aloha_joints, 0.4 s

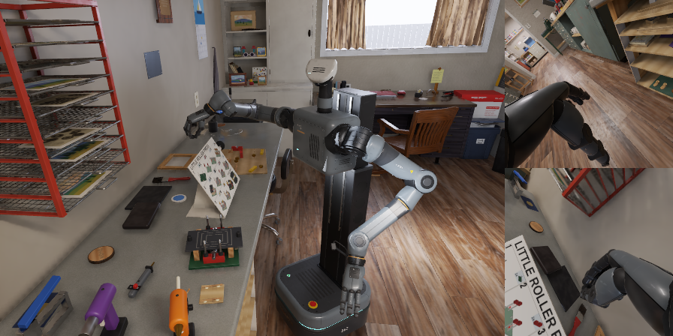R joints 11 84 5 131 51 -81 45, 539 -375 1100, 19 -24 -95, 97 -9 22, 8, tips 17 36 124, 25 60 125, 6 61 124, -14 43 56. L joints -52 37 -9 116 -21 -43 84, 240 435 634, 0 0 -100, -71 -70 0, 96, tips 17 13 122, 29 -106 123, 6 -107 125, -18 -107 121. Torso joints 605. Base. Camera 902 1078 1568, -38 -83 -41, -90 43 -4
[-0.916, 0.644, -0.166, 2.022, -0.369, -0.743, 1.469, 1.00, 0.017, 0.013, 0.122, 0.029, -0.106, 0.123, 0.006, -0.107, 0.125, -0.018, -0.107, 0.121, 0.197, 1.469, 0.089, 2.285, 0.898, -1.412, 0.781, 0.08, 0.017, 0.036, 0.124, 0.025, 0.060, 0.125, 0.006, 0.061, 0.124, -0.014, 0.043, 0.056, 0.605, 0.000, 0.000, 0.000]

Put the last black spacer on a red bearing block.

[-0.918, 0.646, -0.164, 2.026, -0.366, -0.743, 1.468, 1.00, 0.017, 0.013, 0.122, 0.029, -0.106, 0.123, 0.006, -0.107, 0.125, -0.018, -0.107, 0.121, 0.744, 1.301, -0.489, 2.297, 0.790, -1.643, 1.093, 0.00, 0.019, 0.051, 0.119, 0.024, 0.053, 0.122, 0.006, 0.052, 0.121, -0.014, 0.043, 0.056, 0.603, 0.000, 0.000, 0.000]
